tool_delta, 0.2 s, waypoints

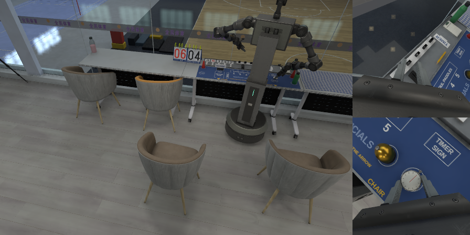R 1206 1469 2354, -29 91 31, 73 0 68, 51. L 876 1308 2762, 66 71 24, 35 0 -94, 27. Base. Camera 2269, 0 67 74, 100 0 0

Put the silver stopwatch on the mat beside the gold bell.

R501500501500500500488 L499499499500500500500 B500500501
